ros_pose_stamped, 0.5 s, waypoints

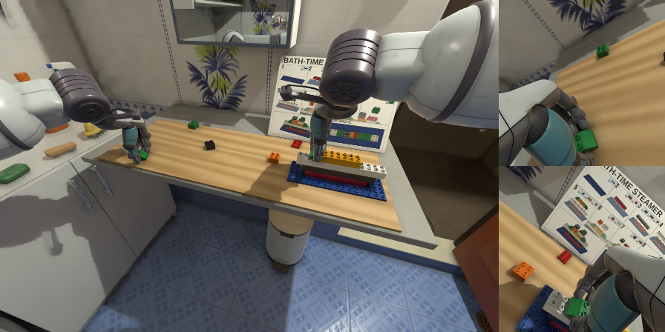R 737 -79 96, -1 -7 -100, 100 -10 0, 25, tips 21 33 153, 33 78 154, 9 78 154. L 715 474 30, -1 7 -100, -96 -29 -1, 36, tips 22 -28 153, 34 -86 154, 9 -84 154. Base. Head 11 38. Camera 263 17 388, 77 15 -61, 20 -98 0
right_pose: {position: {x: 0.7374, y: -0.0788, z: 0.0964}, orientation: {x: 0.741, y: 0.670, z: -0.028, w: 0.024}}
right_gripper: {position: 0.0251}
right_thumb: {thumb_x: 0.0214, thumb_y: 0.0327, thumb_z: 0.1527}
right_index: {index_x: 0.0331, index_y: 0.0783, index_z: 0.1542}
right_middle: {middle_x: 0.0092, middle_y: 0.0781, middle_z: 0.1535}
left_pose: {position: {x: 0.7148, y: 0.4743, z: 0.0295}, orientation: {x: -0.802, y: 0.597, z: 0.025, w: 0.024}}
left_gripper: {position: 0.0364}
left_thumb: {thumb_x: 0.0217, thumb_y: -0.0282, thumb_z: 0.1531}
left_index: {index_x: 0.0338, index_y: -0.0859, index_z: 0.1543}
left_middle: {middle_x: 0.0092, middle_y: -0.0842, middle_z: 0.1544}
base: {forward: 0.0000, left: 0.0000, turn_left: 0.000}
head: {pan: 0.198, tilt: 0.660}

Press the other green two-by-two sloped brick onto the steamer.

right_pose: {position: {x: 0.7374, y: -0.0794, z: 0.0745}, orientation: {x: 0.741, y: 0.670, z: -0.028, w: 0.024}}
right_gripper: {position: 0.0103}
right_thumb: {thumb_x: 0.0253, thumb_y: 0.0666, thumb_z: 0.1407}
right_index: {index_x: 0.0315, index_y: 0.0620, index_z: 0.1489}
right_middle: {middle_x: 0.0080, middle_y: 0.0616, middle_z: 0.1460}
left_pose: {position: {x: 0.7153, y: 0.4735, z: 0.0301}, orientation: {x: -0.802, y: 0.596, z: 0.025, w: 0.024}}
left_gripper: {position: 0.0143}
left_thumb: {thumb_x: 0.0213, thumb_y: -0.0300, thumb_z: 0.1533}
left_index: {index_x: 0.0339, index_y: -0.0783, index_z: 0.1544}
left_middle: {middle_x: 0.0093, middle_y: -0.0812, middle_z: 0.1547}
base: {forward: 0.0001, left: 0.0000, turn_left: 0.000}
